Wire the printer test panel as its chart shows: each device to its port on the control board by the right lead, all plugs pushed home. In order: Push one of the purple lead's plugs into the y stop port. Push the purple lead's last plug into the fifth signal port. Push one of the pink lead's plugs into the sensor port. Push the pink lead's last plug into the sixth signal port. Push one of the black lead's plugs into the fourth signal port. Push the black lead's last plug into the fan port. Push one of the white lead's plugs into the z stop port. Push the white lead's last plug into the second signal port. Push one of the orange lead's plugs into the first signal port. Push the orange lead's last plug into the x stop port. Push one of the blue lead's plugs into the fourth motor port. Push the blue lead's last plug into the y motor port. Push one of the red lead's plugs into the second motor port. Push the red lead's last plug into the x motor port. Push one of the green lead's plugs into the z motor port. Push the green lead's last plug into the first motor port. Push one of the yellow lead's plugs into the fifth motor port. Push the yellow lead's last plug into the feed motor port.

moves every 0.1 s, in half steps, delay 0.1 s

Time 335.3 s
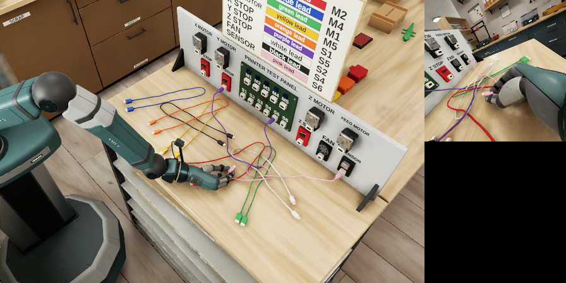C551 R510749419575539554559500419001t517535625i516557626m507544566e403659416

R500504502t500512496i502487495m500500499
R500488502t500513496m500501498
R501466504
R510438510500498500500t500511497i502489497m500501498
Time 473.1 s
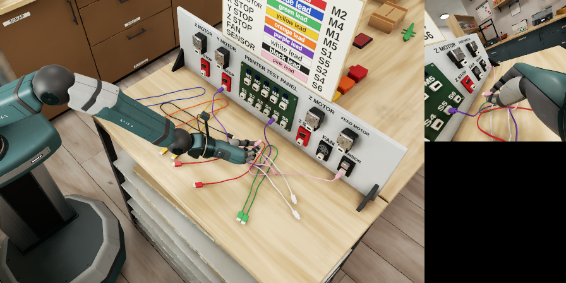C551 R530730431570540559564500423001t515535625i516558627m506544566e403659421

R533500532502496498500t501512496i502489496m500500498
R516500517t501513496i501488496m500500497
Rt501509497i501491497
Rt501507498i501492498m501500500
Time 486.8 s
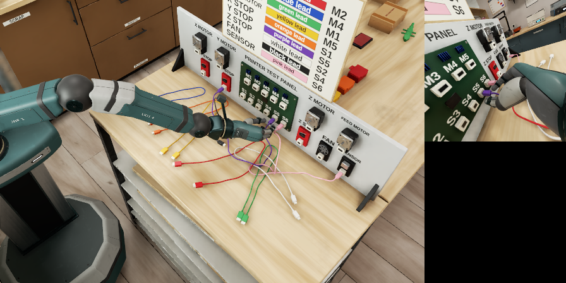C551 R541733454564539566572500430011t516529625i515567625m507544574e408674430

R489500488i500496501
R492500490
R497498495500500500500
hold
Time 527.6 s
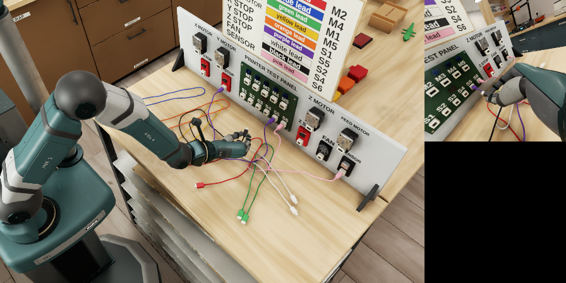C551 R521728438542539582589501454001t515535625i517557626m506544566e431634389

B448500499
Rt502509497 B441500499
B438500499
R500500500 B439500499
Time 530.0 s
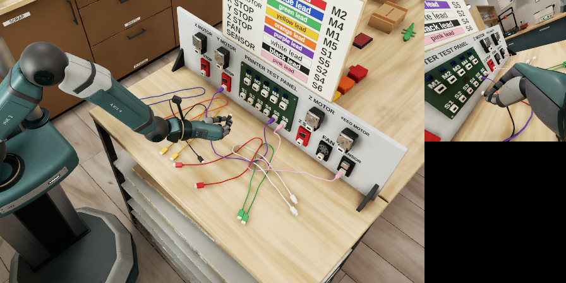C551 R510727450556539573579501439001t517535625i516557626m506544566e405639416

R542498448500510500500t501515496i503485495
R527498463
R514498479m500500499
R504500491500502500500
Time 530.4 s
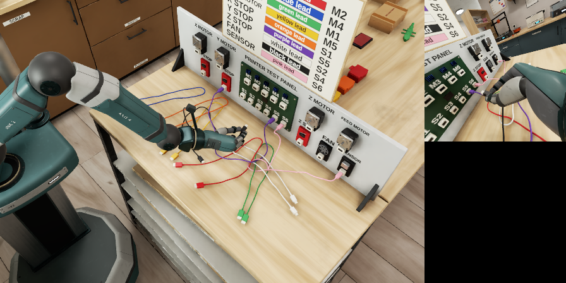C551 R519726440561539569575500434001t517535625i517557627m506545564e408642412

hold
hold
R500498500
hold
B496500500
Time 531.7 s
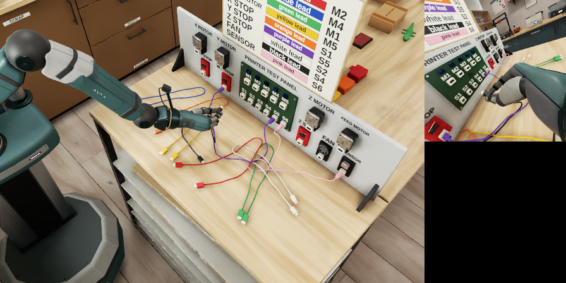C551 R500726460561539569575500433001t517535625i517557627m506545563e389642433

B469500499
B485500500
hold
hold
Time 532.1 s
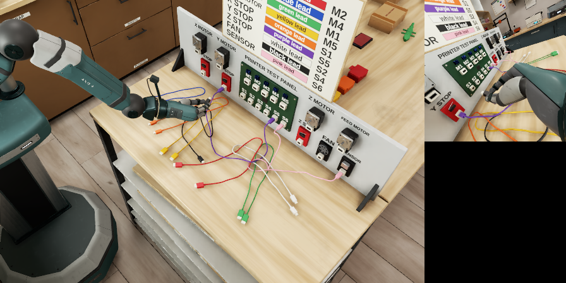C551 R490726470562539569574500433001t517535625i517557627m506545563e379642443

hold
hold
hold
R516502488500502500500
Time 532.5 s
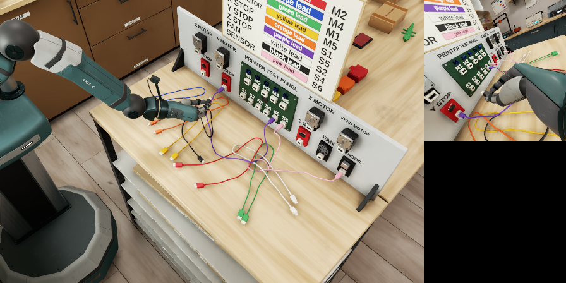C551 R490726470561539569574500433001t517535625i517557627m506545563e379642443

R535502480498504500500
R558506467498506502500
R576508455497508503500
R589508446497508503500i502484494
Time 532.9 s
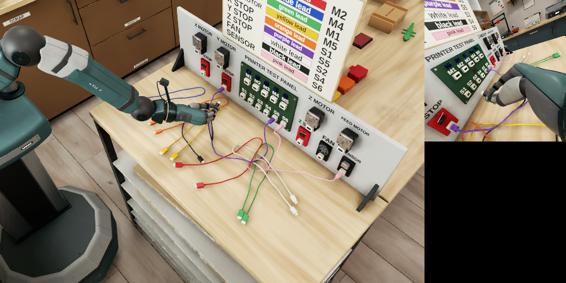C551 R500727465563540566572501431001t517535626i517557627m506545563e382646442

R594508443497508503500
R596508442497508503500
R593512449497506503500t501515495i501484494
R579518477
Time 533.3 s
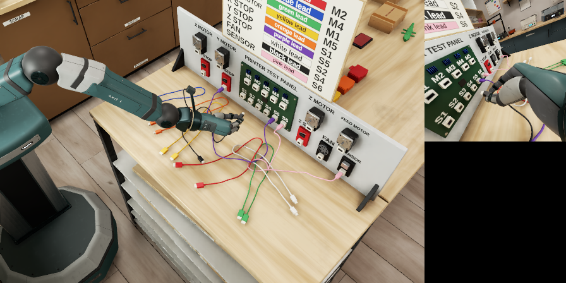C551 R520729455565543562569500427001t517535626i518556627m506545563e391658438

R561522507500500500500
R543516519500498498500
R531508518500498498500
R522504516
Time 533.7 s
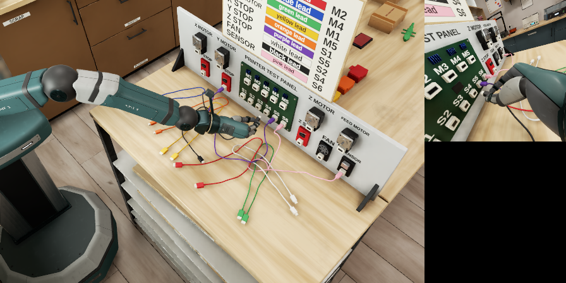C551 R531733456565544562569500428001t517535626i517556626m506545563e397673438

R515502513500498500500
R510500508
hold
hold
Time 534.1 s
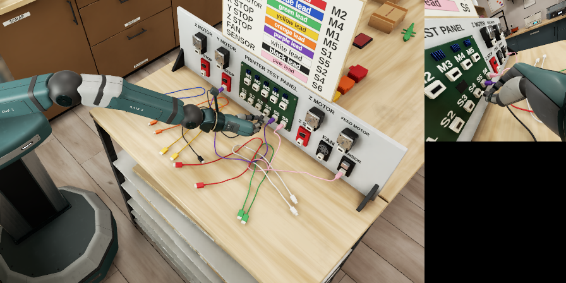C551 R534734459564544563570500429001t517535626i517556626m506545563e398679439

hold
R505500503499500496500
R511502506497498495500
R510504506495498497500
R507502505495498497500
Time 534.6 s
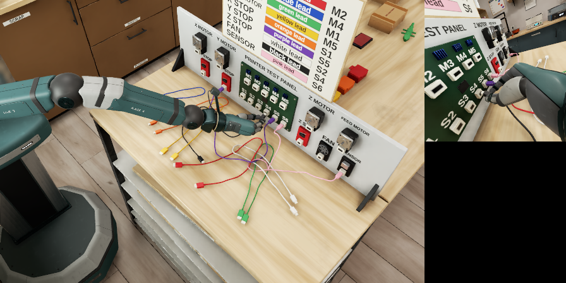C551 R536734460564544563571497429001t517535625i517556626m506545563e399681440

hold
R505500505
hold
R505498505
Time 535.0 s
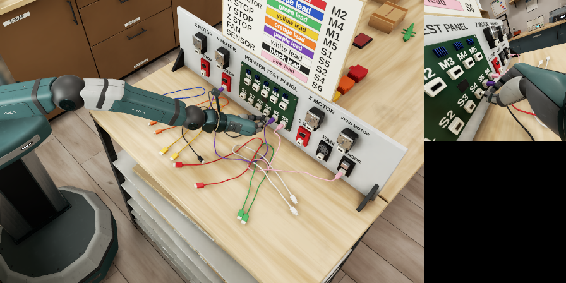C551 R536734460565544562571495430001t515535625i517556626m506545563e399683440

hold
hold
hold
R501496504502500500500t505514496i502485495
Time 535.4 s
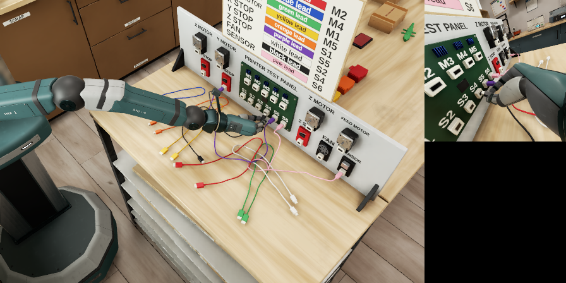C551 R537735460564544562571496430001t514535625i517556626m506545563e399684440

R499494504502500502500i502486495
R499492504505502503500t505513496
R499490504505502505500i501487495
R499490504505502505500
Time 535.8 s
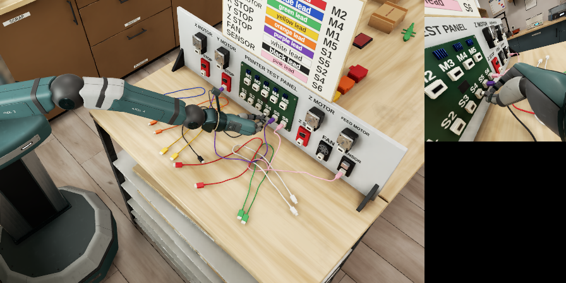C551 R536734460564544563570499429001t516535625i517556626m506545563e399682440

R501490504t503513496i501488496
R501490504502500502500
R501492504502500502500
Rt502512497i502488496
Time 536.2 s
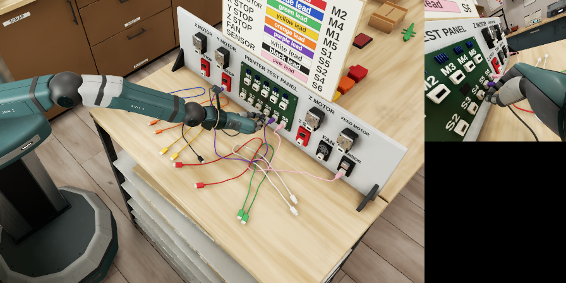C551 R536732460564544563570502429001t517535625i516557626m506545563e399680440

R503498503
hold
hold
hold
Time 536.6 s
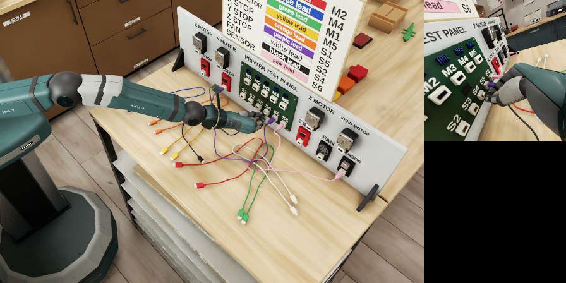C551 R536732460564544564570502428001t517535626i516556626m506545563e399680440

R497500497497500497500t502515495i502485495
R492500492494498493500t502516495
R492500493492498493500i503484494
R495500497495498495500
R500500502
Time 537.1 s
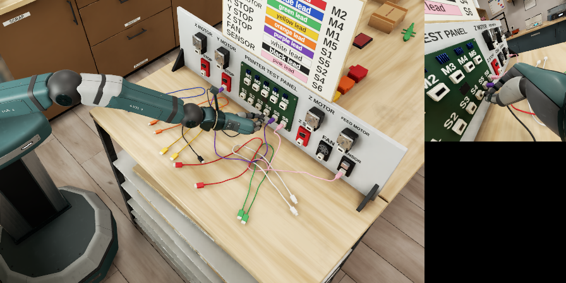C551 R535732459565544563570497429001t517535625i516557627m506545563e398678439

hold
R503500503
hold
hold
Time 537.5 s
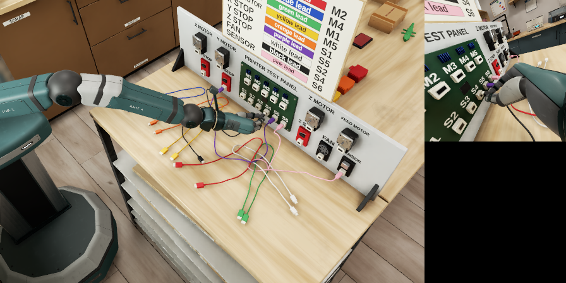C551 R535732460565544563571496429001t517535626i516556626m506545563e398679440

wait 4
R500498500
hold
Rt500515495
hold
hold
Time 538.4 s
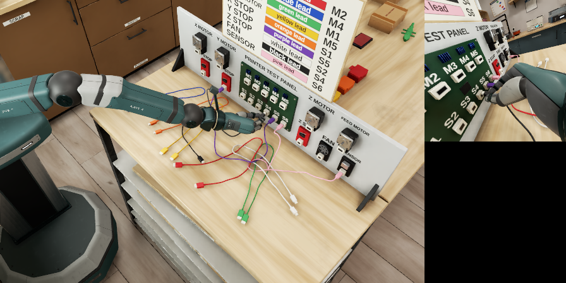C551 R535732460565544563571496429001t517535626i516556626m506545563e398679440

R498500500
R496502501
R496504501
R496504501
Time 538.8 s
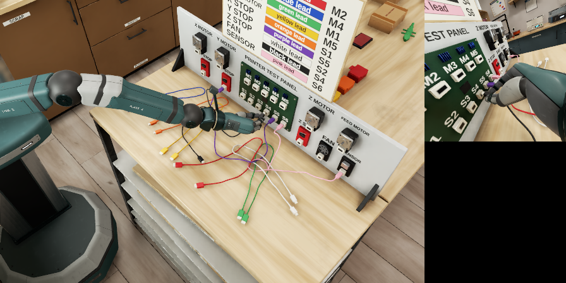C551 R535732460565544563571496430001t517535625i517556626m506545563e398679440

R498504502
R501500504
R503500503
R502500502
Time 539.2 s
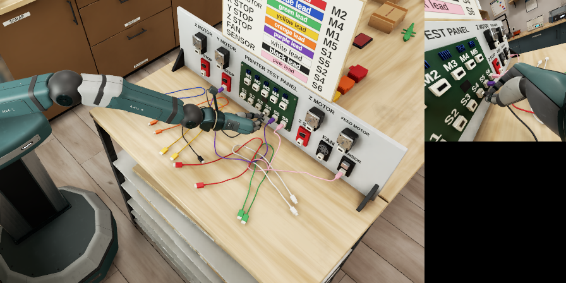C551 R535733460565544563571496430001t517535625i517556626m506545563e398679440

R502500502500500500500
hold
hold
hold
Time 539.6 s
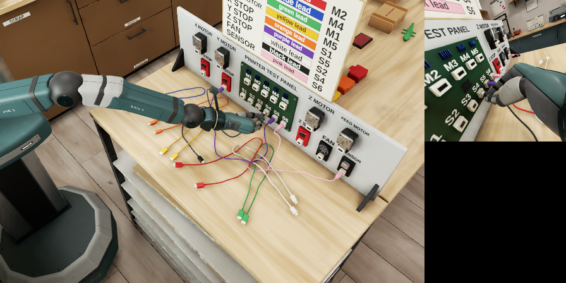C551 R535733461564544563571496430001t517535625i517556626m506545563e399680440

hold
R500500498
hold
R502500498
hold
R502498500
R502498502
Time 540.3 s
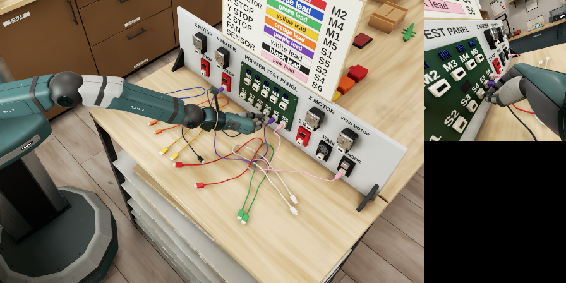C551 R535733460565544563571496430001t517535625i517556626m506545563e399680440

hold
hold
hold
hold
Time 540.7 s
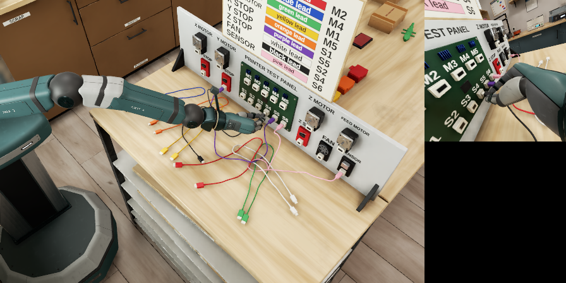C551 R535733460564544563571496430001t516535625i517556626m506545563e399681440

R500500500
R498500498
R497502497
R499504496
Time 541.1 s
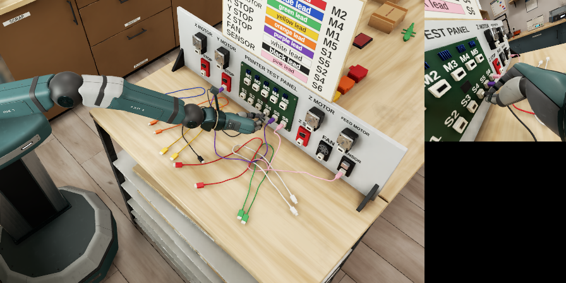C551 R535733460565544563571496430001t516535625i517556626m506545563e399680440

hold
R502500502
hold
R502500502
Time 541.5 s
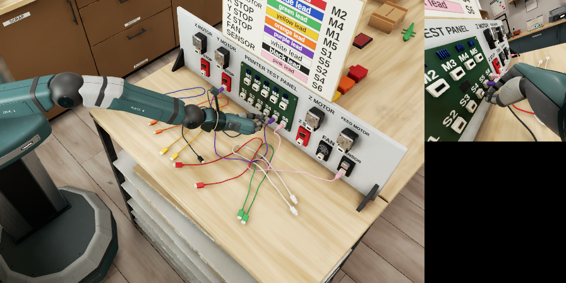C551 R535733460565544563571496430001t516535625i517556626m506545563e399681440

hold
R500498502
R500498502
hold
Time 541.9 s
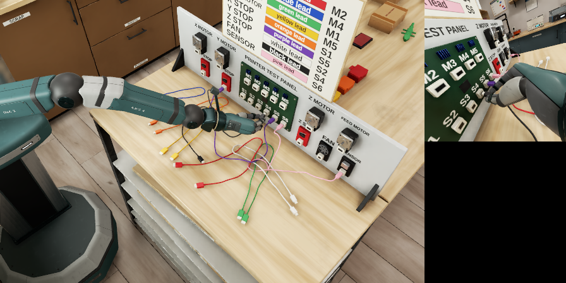C551 R536733460565544563571496430001t516535625i517556626m506545563e399681440

hold
hold
R500498500
R500496502500500502500
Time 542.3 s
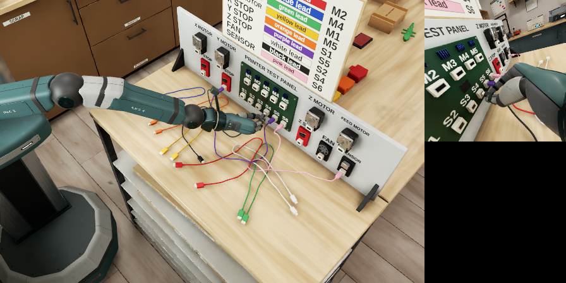C551 R536733460564544563571496430001t516535625i517556626m506545563e399681440

R502494502
hold
R500496502502500500500
R500494502
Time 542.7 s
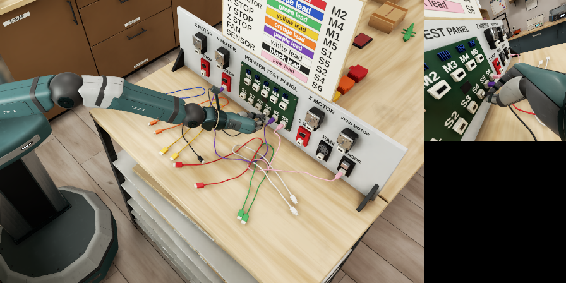C551 R536733460564544563571497430001t515535625i517556626m506545563e399681440

R503494503502500502500
hold
R503498505502500502500
R504500507502500502500t504516495
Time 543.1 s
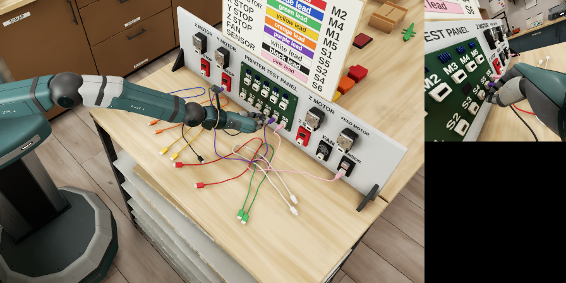C551 R536732461564544563571499429001t515535625i517556626m506545563e399681440

hold
hold
hold
R503498503505502505500t505521492i503479491
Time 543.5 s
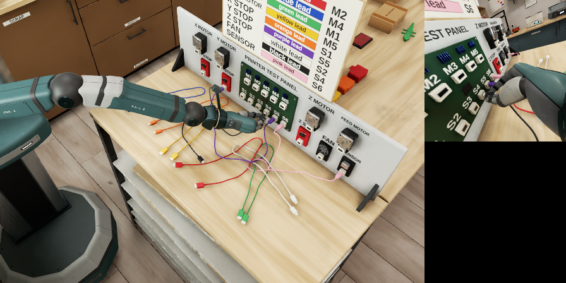C551 R536732461564544563571500429001t514535625i516556626m506545563e399681440

R505498503510504508500t506524491i504476489
R503500505t506524491i503475489
R502502508500500500500
R502500510493496495500t507524491
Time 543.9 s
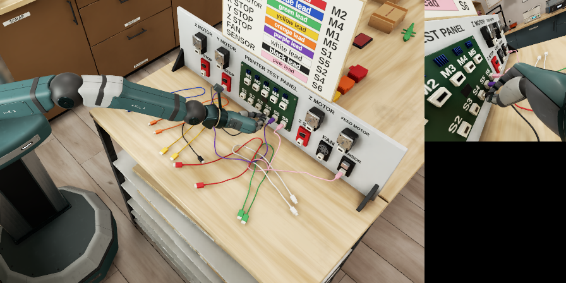C551 R536732461563544564569506428000t514536625i517556626m506545563e399681440

R502498510490494490500
R504496507492496490500
R506496507494496493500
R505498505500500498500
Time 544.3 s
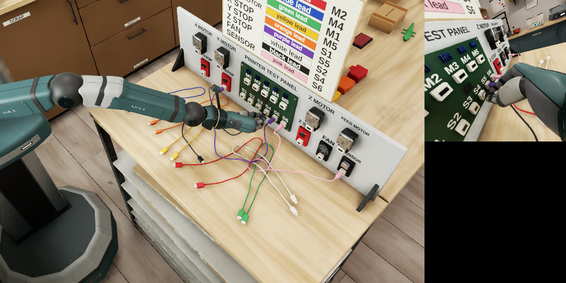C551 R536732461564544563571498430000t515536625i517556627m506545563e399681440

R505500505505502503500
R504502507505502505500
R504500507503500503500
R504500507502500502500t508523492
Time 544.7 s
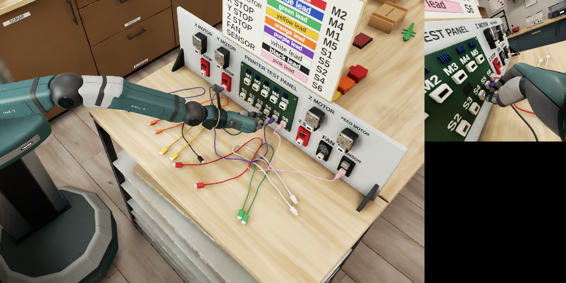C551 R536732461563544563570501429000t515536625i517557627m506545563e399682440

hold
hold
hold
R503500512505500505500t508529487i505468484
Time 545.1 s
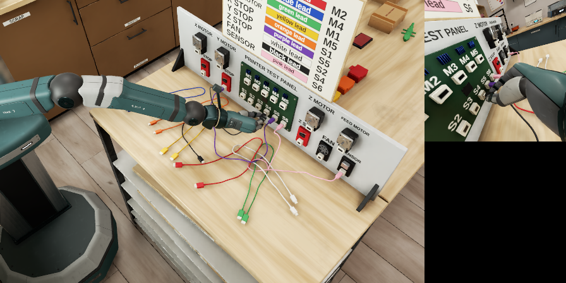C551 R536732461563544564570502429000t515536625i517557627m506545563e399681440

R501500514510502508500t508531486i506467483
R501502514508502507500
R505504511502500502500
R506502511495496495500
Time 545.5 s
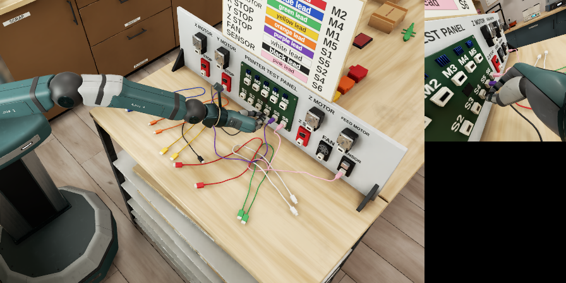C551 R536732461563544565569507428000t516536625i516557626m506545563e399681440

R506500511490494492500
R507498513492496492500
R505498515495496495500
R504500518500498500500
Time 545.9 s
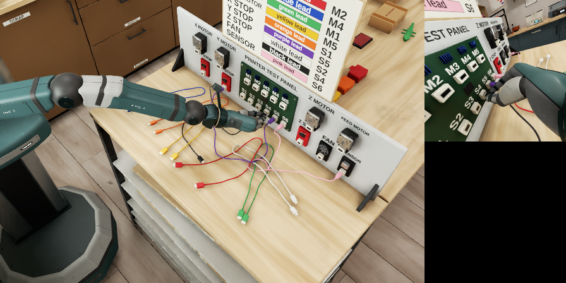C551 R536732462563544564571501429000t516536625i516556626m506545563e399682440

R504504518505500505500
R503504516510502508500
R503504514512504510500
R505504511
